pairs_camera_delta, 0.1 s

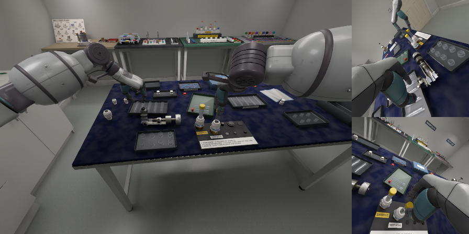R 186 -35 576, 0 76 65, 24 -63 74, 16, tips 21 38 153, 34 75 155, 9 76 154. L -197 -88 696, -2 61 79, -100 2 -4, 17, tips 21 -32 153, 23 -84 155, 8 -54 92. Base. Head -1 40. Camera 494, 0 -76 -65

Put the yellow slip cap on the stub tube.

R: position x=+0 y=+2 z=+1 rotation rx=-0.2 ry=+0.0 rz=+0.0 grip=+1 thumb thumb_x=+0 thumb_y=+0 thumb_z=-1 index index_x=+0 index_y=+1 index_z=+0 middle middle_x=+0 middle_y=+1 middle_z=+0 | L: position x=+0 y=+0 z=+0 grip=+1 thumb thumb_x=+0 thumb_y=+0 thumb_z=+0 index index_x=+0 index_y=+0 index_z=+0 middle middle_x=+0 middle_y=+0 middle_z=+0 | base forward=+0 left=+0 turn_left=+0.0 | head pan=-0.1 tilt=+0.1
